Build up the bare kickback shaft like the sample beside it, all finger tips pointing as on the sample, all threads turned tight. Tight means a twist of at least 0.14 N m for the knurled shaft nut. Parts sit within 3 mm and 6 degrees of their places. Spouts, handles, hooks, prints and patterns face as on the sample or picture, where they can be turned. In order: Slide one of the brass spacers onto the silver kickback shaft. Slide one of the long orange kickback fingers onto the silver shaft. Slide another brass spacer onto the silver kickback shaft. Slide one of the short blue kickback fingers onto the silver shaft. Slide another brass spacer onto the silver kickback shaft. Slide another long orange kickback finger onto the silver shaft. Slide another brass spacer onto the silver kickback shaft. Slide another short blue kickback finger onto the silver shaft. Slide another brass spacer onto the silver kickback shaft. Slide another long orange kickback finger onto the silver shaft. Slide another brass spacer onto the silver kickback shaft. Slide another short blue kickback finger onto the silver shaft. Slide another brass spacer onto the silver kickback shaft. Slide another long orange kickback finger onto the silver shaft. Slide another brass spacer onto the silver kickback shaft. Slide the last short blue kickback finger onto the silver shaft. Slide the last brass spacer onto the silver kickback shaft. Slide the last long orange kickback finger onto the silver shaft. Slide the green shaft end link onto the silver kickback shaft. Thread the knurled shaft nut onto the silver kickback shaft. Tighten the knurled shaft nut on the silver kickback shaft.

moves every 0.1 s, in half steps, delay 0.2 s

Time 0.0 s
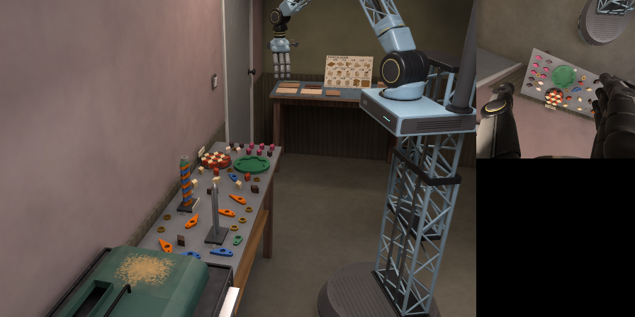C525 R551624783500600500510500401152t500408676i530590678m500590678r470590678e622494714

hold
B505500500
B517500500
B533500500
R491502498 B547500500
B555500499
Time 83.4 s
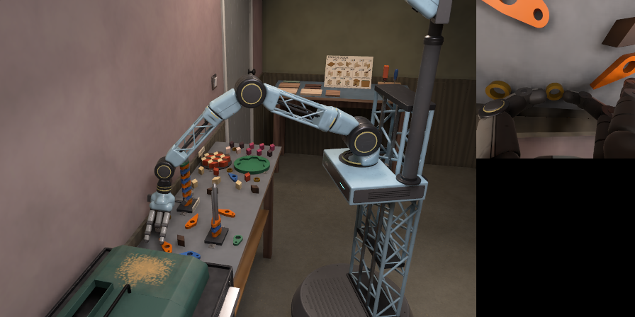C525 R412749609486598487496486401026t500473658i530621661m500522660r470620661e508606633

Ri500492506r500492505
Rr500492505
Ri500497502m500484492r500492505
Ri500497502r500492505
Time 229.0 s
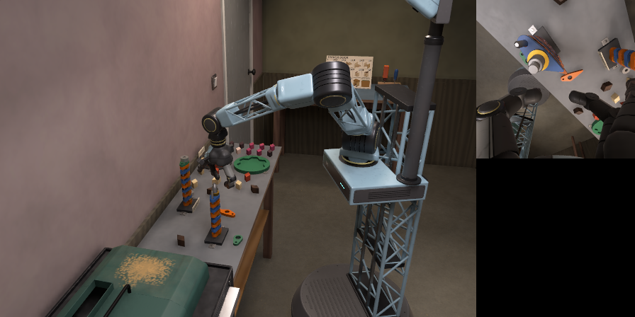C525 R480698617505600508451495587046t500464658i530624657m500534660r470624657e566581555

R509584558497550505500e441548503
R508584556498550507500e441552503
R508586554500550506500e441554505
R505588550499550504500e440556509
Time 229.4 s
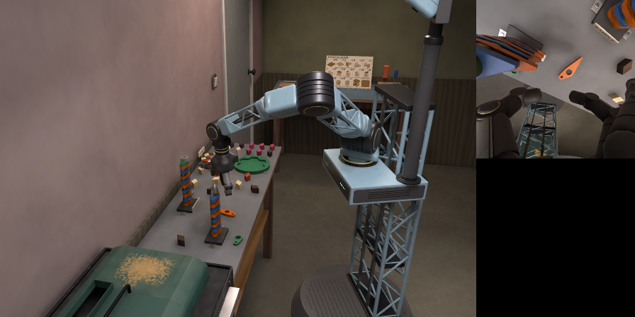C525 R482713627505600505481496598046t500464658i530624657m500534660r470624657e557588556

R504590548499550504500e441562511
R500590541501548504500e445564510
R496590532501546504500e450566505
R492582519501538504500e459564502
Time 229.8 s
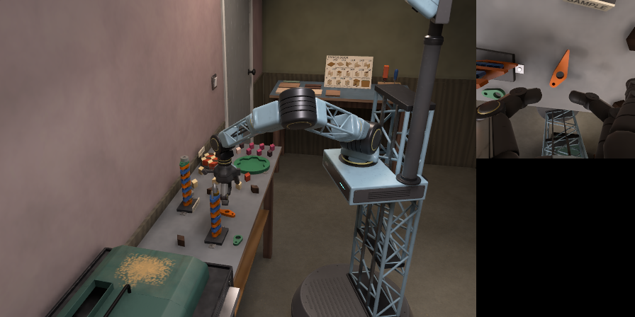C525 R483733638503600503522497598046t500464658i530624657m500534660r470624657e541604559

R494570508501528504500
R496550501502516501500
R498534499
R498520501501502502500
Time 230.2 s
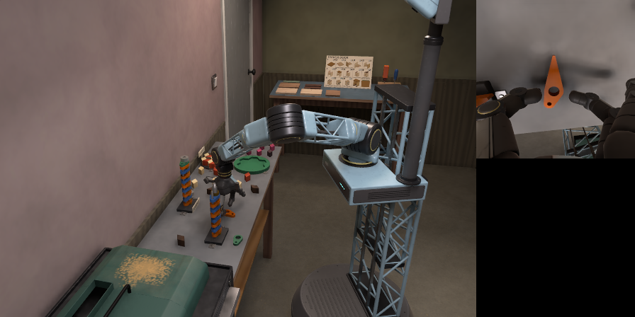C525 R482747641503600503541496591046t500464658i530624657m500534660r470624657e535613559

hold
hold
hold
R502502499m500499500
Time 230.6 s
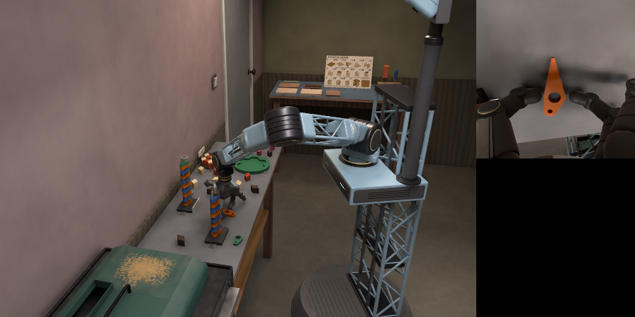C525 R482751641502600503543496590046t500464658i530624657m500534660r470624657e533616560

Rt500503500m500495500
hold
Rt500503500m500495500
Rt500505500m500495500
Rt500506500m500495500
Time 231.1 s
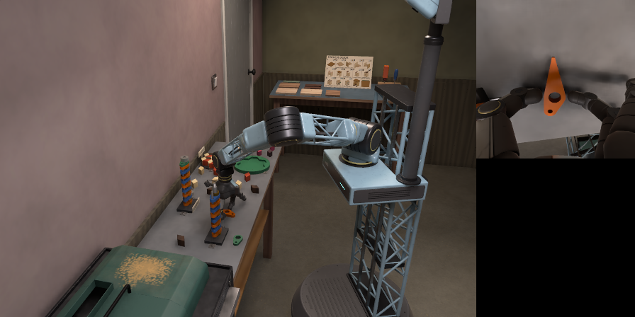C525 R482751641502600503543496590041t500466658i530624657m500530660r470624657e534616560

Rm500500501
Rt500502499i500499501m500495498
Rt500508496i500496504m500484492r500497503
R501500502t500515493i500493506m500474486r500493506
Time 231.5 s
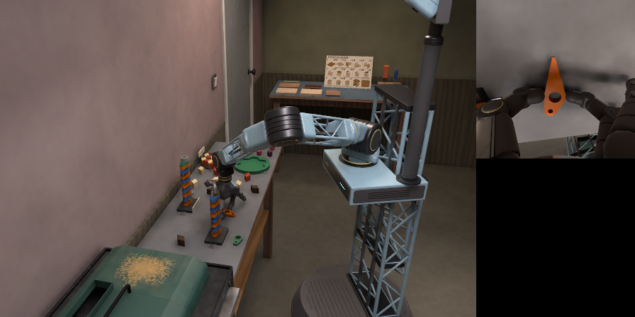C525 R482751641502600503543496590035t500469658i530624657m500527660r470624657e534616560

R500486500499502498500t500516492i500492506m500473485r500491507
R499466498499506498500t500518492i500492506m500473485r500490508e511488493
R496438493499516498500i500492506m500473486r500493505e520476491
R495418489499528498500i500492505r500497502e530462488
